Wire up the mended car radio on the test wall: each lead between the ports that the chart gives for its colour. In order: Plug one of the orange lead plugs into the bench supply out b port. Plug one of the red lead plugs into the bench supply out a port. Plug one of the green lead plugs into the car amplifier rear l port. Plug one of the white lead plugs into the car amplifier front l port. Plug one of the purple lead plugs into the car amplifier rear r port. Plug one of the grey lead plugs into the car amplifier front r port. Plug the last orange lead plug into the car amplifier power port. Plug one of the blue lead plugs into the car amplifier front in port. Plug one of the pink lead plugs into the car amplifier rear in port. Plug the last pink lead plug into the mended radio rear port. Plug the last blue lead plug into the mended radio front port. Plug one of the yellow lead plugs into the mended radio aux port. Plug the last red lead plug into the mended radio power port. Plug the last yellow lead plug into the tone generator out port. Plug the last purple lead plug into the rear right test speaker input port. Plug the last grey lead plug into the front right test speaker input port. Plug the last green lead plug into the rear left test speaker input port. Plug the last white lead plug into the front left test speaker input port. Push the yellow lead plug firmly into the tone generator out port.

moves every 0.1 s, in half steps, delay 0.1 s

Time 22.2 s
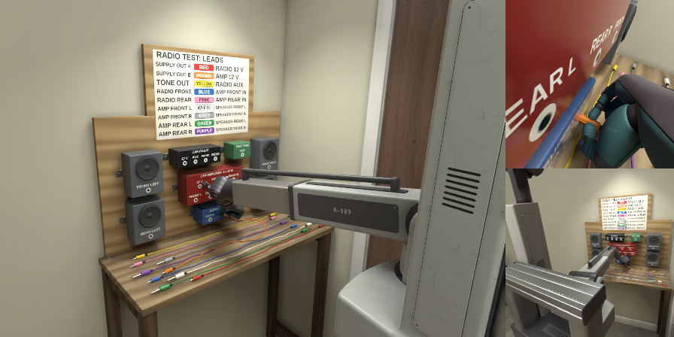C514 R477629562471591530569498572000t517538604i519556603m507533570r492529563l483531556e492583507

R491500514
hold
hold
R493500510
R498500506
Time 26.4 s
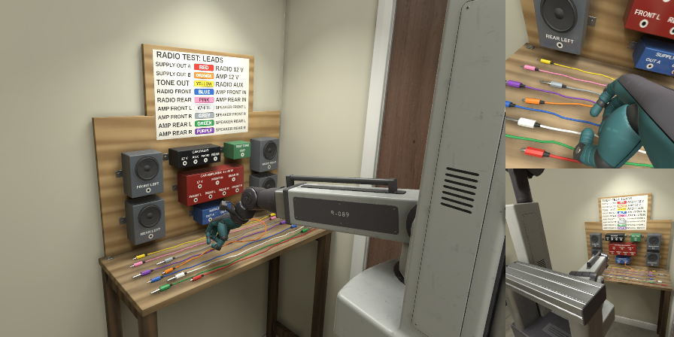C514 R468627488467589470442506581005t517530604i518565605m506536587r491532579l482532570e523579466

R483532449496472502500
R488528463496480502500
R493520478496488500500
R496510492498494500500
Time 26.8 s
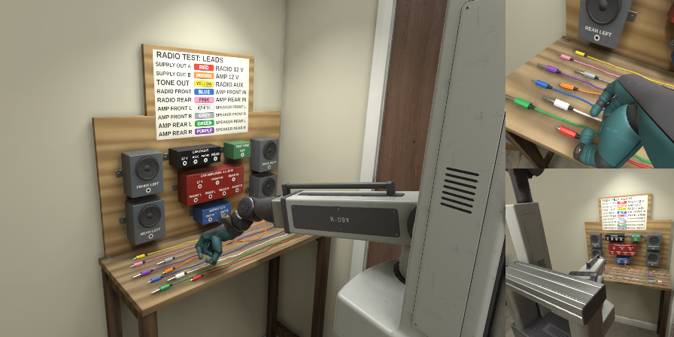C514 R465633479471589463430507571005t517530604i518565605m506536587r491532579l482532570e521584464

hold
hold
hold
R496510496t500501500i500498499
R493522490t501506498i501494497m500499498r500499497l500500499
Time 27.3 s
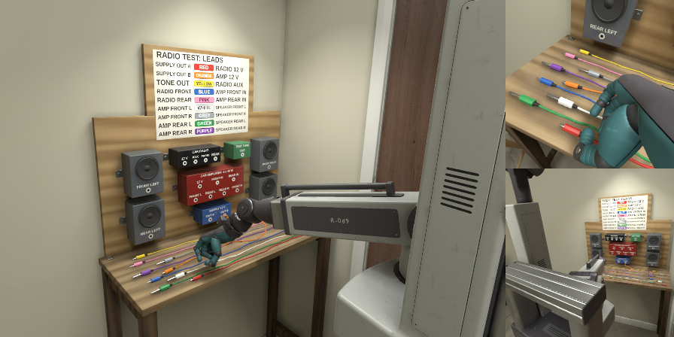C514 R465634478471588463429507570005t517530604i518565605m506536587r491532579l482532570e521585464

R489534485t500501500i500498500m500501500r500500499l500500501
R487540483t500500501i500501501m500501501
R491538489498500500500
R496530498
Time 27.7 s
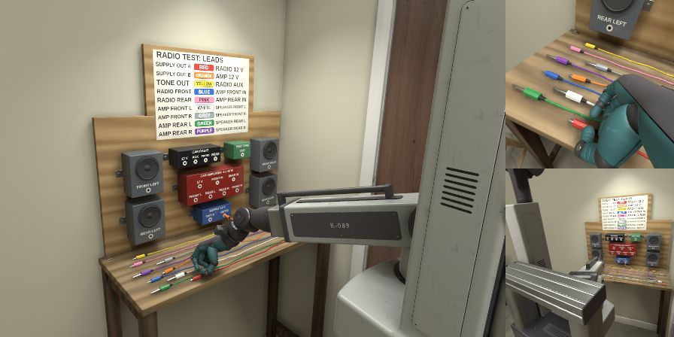C514 R463641475472588463429507570002t517533603i518563604m506536586r491532578l482532570e519590462

R500520502
R502512502
R502510500t500502500i499499501
Rt500505500i499499501
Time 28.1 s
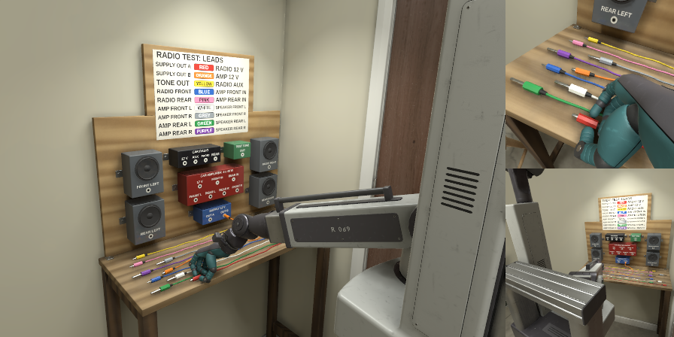C514 R462645474471588463429507570003t517532604i519563603m506537587r491532578l482532570e518593461

Ri499501502
Rt500504500
hold
Ri499501501
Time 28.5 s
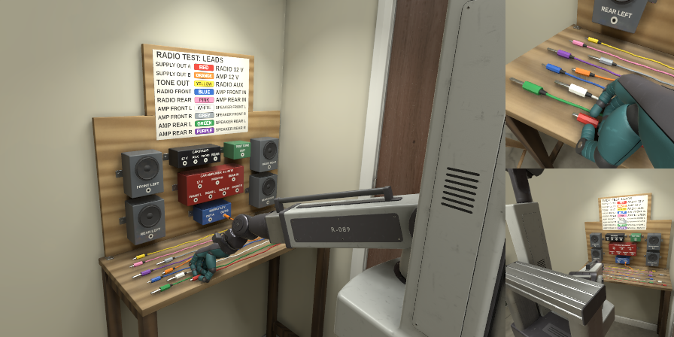C514 R462645474471588463429506570000t517536604i519563603m506537587r491532578l482532570e518593461

Rt500502499
hold
Rt500500499
Rt501508494i501490496m500499498r500499498l501500499
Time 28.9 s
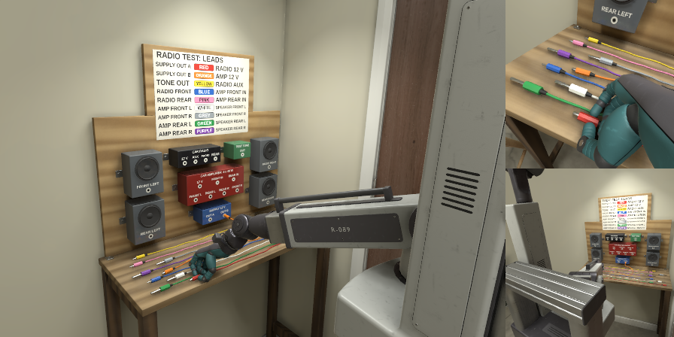C514 R462645474471588463429506570000t517538604i519563603m506537587r491532578l482532570e518593461

Rt503519486i504480488m500498496r500499496l501499497
Rt505525479i506475480m500498496l502499496
Rt505526479i506477482m500498496r500499496l502499496
R502502500m500498496r500499496l502500496
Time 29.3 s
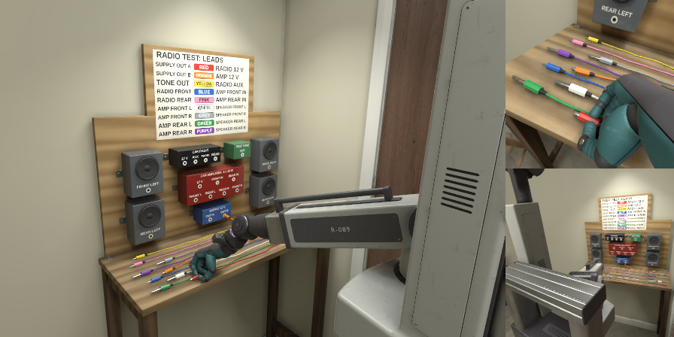C514 R462645475472588463429507570000t518539603i519559601m507535583r491531575l483531567e518593462

R502496500t505526477m500498496r500499496l501500496
R502490500t505526476i506477482m500499496r500499496l501499496
R502480500t505527475i506477481m500499496r500499496l501499496
R502470500m500499496r500499496
